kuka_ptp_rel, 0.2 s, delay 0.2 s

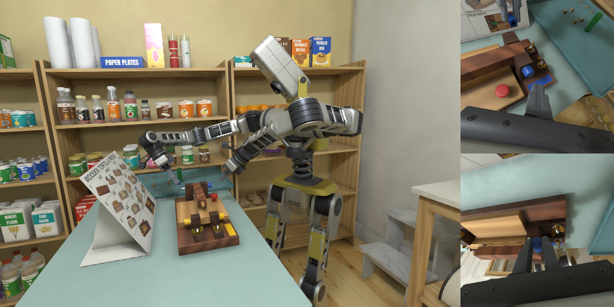R joints 68 48 -58 65 98 -109 -133, 469 -315 130, -31 39 -87, -52 -83 -19, 18. L joints 101 0 -113 112 -133 37 69, 326 -187 131, 23 -66 -72, -94 -33 0, 0. Torso joints 459. Base. Camera 983 541 439, -69 -70 -20, -71 71 -4

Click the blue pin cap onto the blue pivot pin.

R: PTP_REL {A1 -0.31, A2 -0.70, A3 -0.16, A4 -1.11, A5 -0.37, A6 0.25, A7 -1.00}
R: GRIP(0.5)
L: PTP_REL {A1 -1.29, A2 -0.30, A3 -0.23, A4 -0.92, A5 -1.16, A6 -0.01, A7 0.03}
